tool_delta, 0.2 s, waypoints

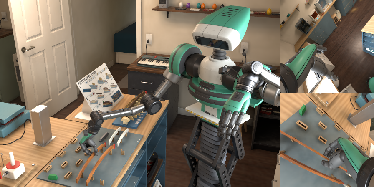R -268 1011 1437, 29 95 -10, -90 31 31, 14, tips 14 17 124, 20 45 120, 4 47 118, -10 40 66, -22 39 59. L 310 588 993, 1 100 0, 65 -1 76, 96, tips 15 12 123, 21 -106 124, 4 -106 125, -12 -107 122, -28 -104 102. Base. Camera 1074, 0 42 91, 100 1 0

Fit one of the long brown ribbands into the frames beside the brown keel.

R500499500500500500499t500500500i500500499m500501500r500500500l500500499
